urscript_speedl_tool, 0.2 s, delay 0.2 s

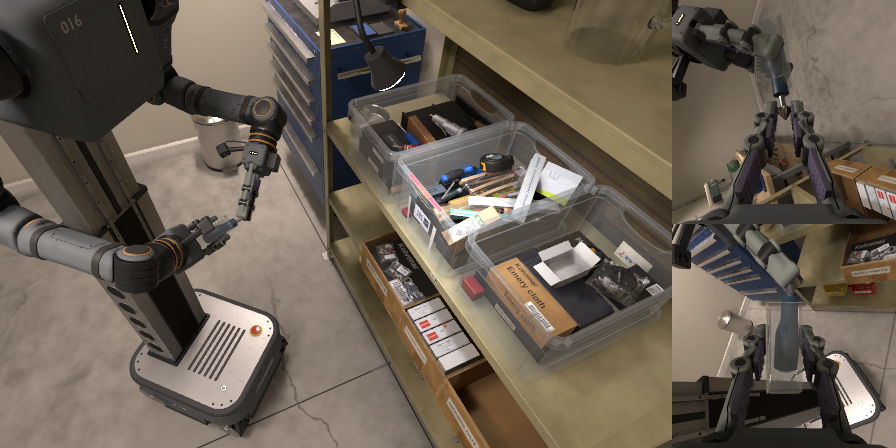R -262 683 590, 30 51 81, 55 60 -58, 34. L -202 668 635, -21 50 -84, 7 86 50, 15. Camera 907, 0 75 67, 100 1 0

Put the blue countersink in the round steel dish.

speedl(in_tool([0.002, 0.000, 0.002, 0.00, 0.00, 0.00]), a=5) # right
rq_move(255) # right
speedl(in_tool([-0.124, 0.062, -0.180, -0.32, 0.16, 0.38]), a=5) # left
rq_move(255) # left
